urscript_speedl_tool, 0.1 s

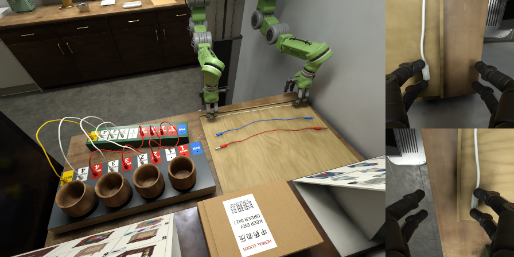R 57 645 703, -3 99 14, 18 14 -97, 74, tips 18 -46 147, 18 45 146, -18 41 146, -18 -46 146. L 513 646 788, -3 99 14, -19 -14 97, 76, tips 18 46 146, 18 -46 147, -18 -44 146, -18 45 147. Base. Camera 1544, -3 75 66, 100 4 0

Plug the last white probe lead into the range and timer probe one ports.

speedl(in_tool([-0.001, 0.009, 0.000, 0.00, 0.00, 0.00]), a=5) # right
rq_move(102) # right
set_thumb([0.000, 0.000, 0.000]) # right
set_index([0.000, 0.000, 0.000]) # right
set_middle([0.000, 0.013, 0.001]) # right
set_ring([0.000, 0.000, 0.000]) # right
speedl(in_tool([-0.003, -0.011, 0.001, 0.00, 0.00, 0.00]), a=5) # left
rq_move(100) # left
set_thumb([0.000, 0.000, 0.000]) # left
set_index([0.000, 0.000, 0.000]) # left
set_middle([0.000, 0.000, 0.000]) # left
set_ring([0.000, 0.000, 0.000]) # left
set_base([0.000, 0.000, 0.00])
